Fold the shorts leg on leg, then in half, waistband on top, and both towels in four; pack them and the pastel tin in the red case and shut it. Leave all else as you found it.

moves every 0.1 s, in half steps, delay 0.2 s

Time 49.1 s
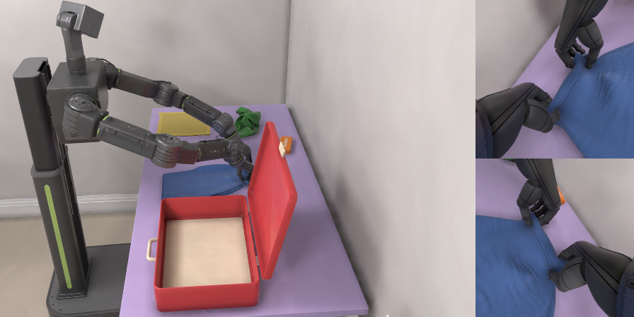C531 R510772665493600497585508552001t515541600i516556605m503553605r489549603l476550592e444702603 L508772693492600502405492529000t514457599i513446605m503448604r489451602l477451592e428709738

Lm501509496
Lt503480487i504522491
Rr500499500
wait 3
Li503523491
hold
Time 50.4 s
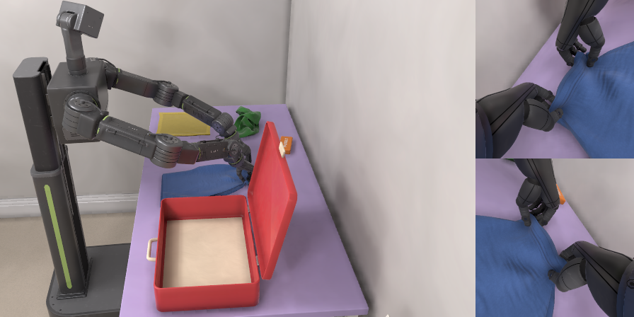C531 R510772664493600497585508552001t515541600i515556605m503552605r489548603l476550592e444702603 L508772694492600503404492528000t520457599i523447606m503452604r489454602l477452592e428709738

L498506501r500501500
Lt498479486
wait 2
R497496497499502498500 L496496500499500498500
R497488497499502496500 L496488500499500496500
R495476498500502494500 L493478498498500494500
R491468499502500493500l500499500 L490468497499500492500
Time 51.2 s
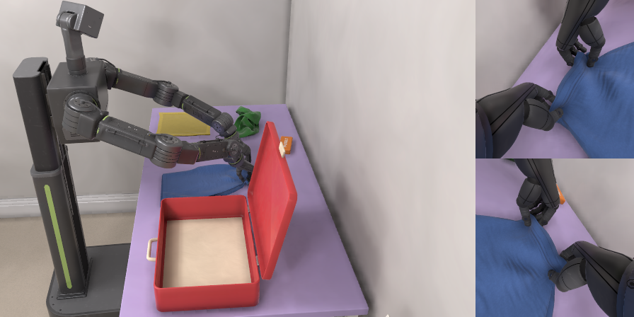C531 R510772664493600496585508552001t515541600i515556605m503552605r489548603l476550592e444702602 L508772694493600502404492528000t520457599i524447606m503453604r489455602l476453592e427709739

R487460501503500492500t502522487 L487460499498500490500i493523491m501507497
R484458502505500491500m500490496 L483456496498500490500
R480456499507500491500i502478492 L481456497496500491500t499479486i495524490r500501500
R478454498506500489500t502522486i502477491m501489495r500499499 L477456496496500489500t500480487l500501500
R471452497506500489500m501488495l501499500 L470452495496500489500i500525489
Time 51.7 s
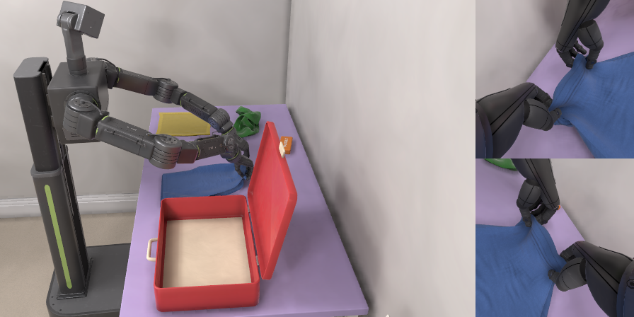C531 R509765664499600499586502552001t516541600i517556606m503553605r489548603l476549592e443699597 L506765693499600501404499528000t518455599i516446606m504455604r489455602l476453592e426707746

R464450497506500489500t499522486i496477491r500499500 L463450493497500486500t498480487m500505497r500501500
R458450497506500489500 L457450494497500486500
R453450495508500488500t498523485r500499500e483486453 L451452491495500487500e483492543
R446452493508500488500i496476491e481486452 L445454492495500487500
R441454491508500488500 L441456491495500487500l500501500
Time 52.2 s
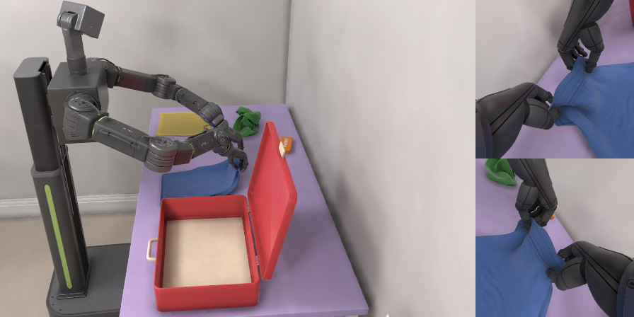C531 R502755663507600503585492551000t519541600i520556606m503550605r489546602l477548592e440697587 L500755692508600498404509528000t520455599i521446606m504458602r489457602l476454592e423706755

R436458491508500488500l500499500 L434460492497500486500m500503499
R432462490508500488500r500499500 L430464491497500486500
R429468489508500488500m501493497 L427468490497502486500t498480486
R425472489508500488500t499521487 L425472489495502487500i496526489
R425478489507500486500 L423476490495500487500
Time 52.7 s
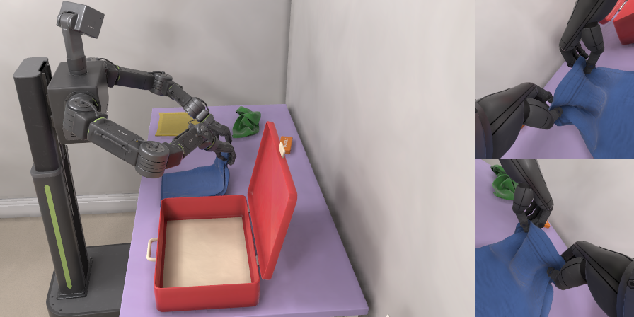C531 R490747662516598509584481551000t519543599i513555606m503547604r489545602l477547592e434696577 L488747690518598495406519528000t520455599i521446606m504458602r489457602l476455592e418707763

R425482489507500486500i504476491 L423480490495500487500i497526489
R425488489506500489500m501492496l500499500 L425488489495500487500
R427492490506500489500t498521486i503475490r500499500e468508468 L427492488497500486500e475518518
R430496491506500489500 L429498489497500488500e476518516
R434500492506498489500 L432500490496500489500r500501500e477518511
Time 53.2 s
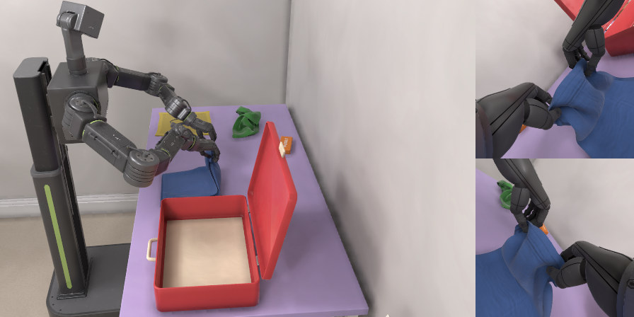C531 R475743659525596514582471549000t522544599i516555606m504546604r489545602l477546592e427699568 L473743687528596492408529527000t518455599i518446607m503458602r489457602l476455592e411711768

R438504490507500491500m500494497 L436504491496500489500
R442506490507500491500 L441508491496500489500
R448508493505500491500 L448508493496500491500
R452510493505500491500l500499500 L452510493499500492500
R459512495504500494500 L457512494499500492500
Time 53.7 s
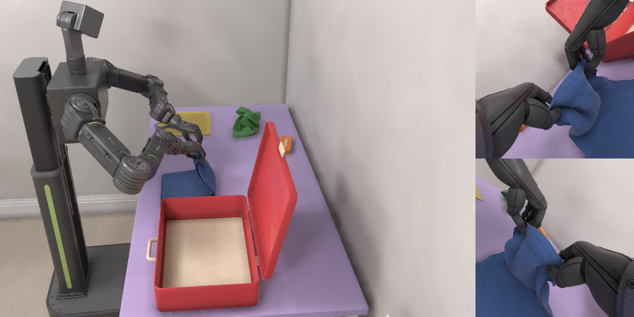C531 R464744658532593518580463548000t523544599i518556606m503542602r489544602l477546592e421702564 L461744685536593490411537526000t518455599i518446607m503459602r489457602l476455592e406715770

R464510495504500494500 L464512495
R475508497 L475508497498500494500
hold
hold
hold
